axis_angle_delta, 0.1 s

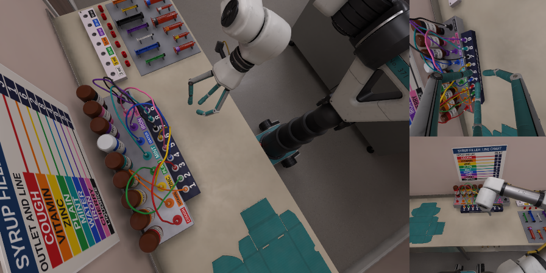R 488 -240 212, 50 -8 -86, -65 62 -43, 29, tips 0 -21 199, 18 11 199, -18 10 199. Base. Camera 624 -16 784, -18 -20 -96, -88 48 7

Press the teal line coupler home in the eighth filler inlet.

position: 0.8 -1.2 -1.7; rotation: -0.53 0.07 0.84 29.7; gripper: 2.5; thumb: 0.0 0.3 0.0; index: -0.3 -0.2 0.0; middle: 0.3 -0.2 0.0
base: 0.0 0.0 0.0
